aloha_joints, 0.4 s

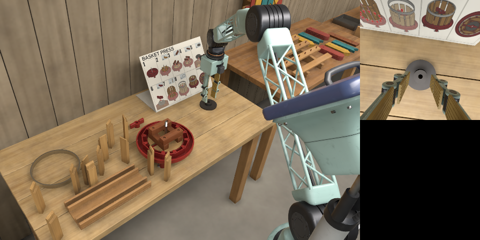R joints 27 52 75 0 53 -27, 871 -424 66, 0 0 -100, 0 -100 0, 56. Torso joints 23. Base. Camera -66 687 1096, 55 -53 -64, -66 -75 6
[0.468, 0.913, 1.307, 0.003, 0.928, -0.465, 0.32, 0.023, 0.000, 0.000, 0.000]

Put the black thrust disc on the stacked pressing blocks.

[0.468, 0.936, 1.327, 0.005, 0.875, -0.459, 0.32, 0.023, 0.000, 0.000, 0.000]
